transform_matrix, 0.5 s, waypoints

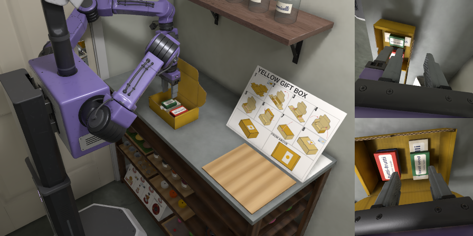R 493 30 110, 1 2 -100, -12 99 2, 52. L 570 147 223, -5 -23 -97, 100 3 -6, 40. Base. Camera -228 -1040 980, 46 64 -62, 82 -58 1
right matrix: -0.993 -0.116 0.014 0.493 -0.116 0.993 0.019 0.030 -0.017 0.018 -1.000 0.110; gripper: 0.052
left matrix: -0.044 0.998 -0.053 0.570 0.973 0.031 -0.227 0.147 -0.225 -0.062 -0.972 0.223; gripper: 0.040
base: 0.000 0.000 0.000

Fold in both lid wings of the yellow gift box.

right matrix: -0.837 -0.544 0.054 0.489 -0.532 0.834 0.146 -0.043 -0.125 0.093 -0.988 0.154; gripper: 0.044
left matrix: -0.045 0.998 -0.053 0.570 0.974 0.032 -0.226 0.147 -0.224 -0.061 -0.973 0.223
